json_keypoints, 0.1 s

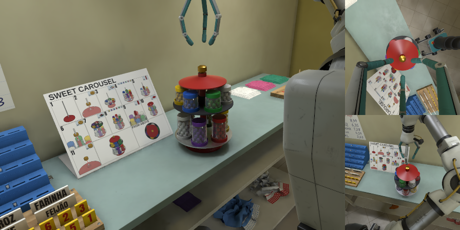R 541 -224 392, 0 0 -100, -53 85 -1, 59, tips 0 -37 200, 31 17 199, -31 19 200. Base. Camera -68 427 527, 70 -58 -41, -66 -75 -6
{"arm": {"points": [540.9, -224.0, 511.7, 562.3, -258.2, 391.9, 520.4, -190.7, 391.5], "thumb": [0.0, -36.8, 199.9], "index": [31.1, 17.4, 199.3], "middle": [-30.7, 18.8, 199.7]}, "base": [0.0, 0.0, 0.000]}

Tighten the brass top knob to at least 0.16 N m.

{"arm": {"points": [541.2, -223.9, 513.2, 562.5, -258.3, 393.4, 520.5, -190.7, 392.9], "thumb": [0.0, -36.7, 199.9], "index": [31.7, 17.4, 199.9], "middle": [-31.1, 18.9, 199.8]}, "base": [-0.1, 0.2, 0.000]}
